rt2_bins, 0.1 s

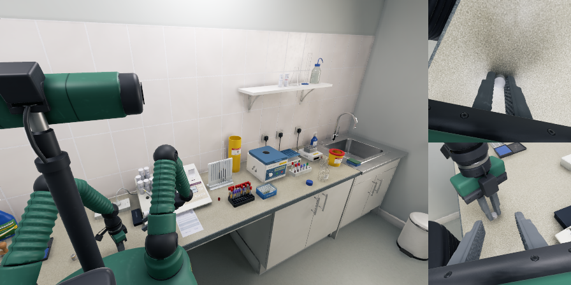R 388 -173 984, 18 83 -53, 98 -21 0, 50. L 390 -39 867, 0 0 -100, 95 31 0, 18. Base. Camera -457 -132 1787, 81 -43 -41, -47 -88 -1

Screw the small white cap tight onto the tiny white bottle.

0 128 128 128 128 128 128 138 128 129 133 128 128 134 254 128 128 128
